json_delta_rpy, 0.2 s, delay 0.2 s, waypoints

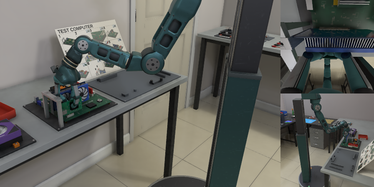R 514 168 70, -2 2 -100, -84 -54 1, 5, tips 0 -6 151, 6 3 150, -16 9 152. Base. Camera 17 1042 579, 21 -88 -43, -97 -25 2

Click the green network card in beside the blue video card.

{"arm": {"position": {"x": -1.3, "y": -0.4, "z": -0.6}, "rotation": {"roll": -0.6, "pitch": 0.0, "yaw": 0.0}, "grip": 0.15, "thumb": {"thumb_x": 0.0, "thumb_y": 22.8, "thumb_z": -16.2}, "index": {"index_x": -27.1, "index_y": -15.9, "index_z": -23.3}, "middle": {"middle_x": 32.4, "middle_y": -18.7, "middle_z": -23.8}}, "base": {"forward": 0.4, "left": 0.0, "turn_left": 0.0}}
